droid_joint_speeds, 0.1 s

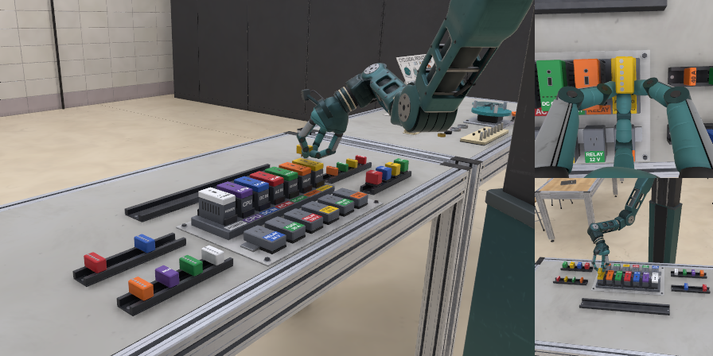R joints 7 33 68 56 -89 77, 633 65 906, 37 24 -90, 9 -97 -22, 7, tips 0 -16 151, 16 9 152, -1 0 145. Torso joints 717. Base. Camera -532 512 1245, 91 -26 -31, -27 -96 2

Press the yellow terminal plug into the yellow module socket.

[0.00, -0.01, 0.01, 0.00, -0.01, 0.00, 0.95, 0.005, 0.005, -0.010, -0.005, -0.015, -0.015, -0.041, 0.020, 0.041, 0.000, 0.000, 0.000, 0.00]
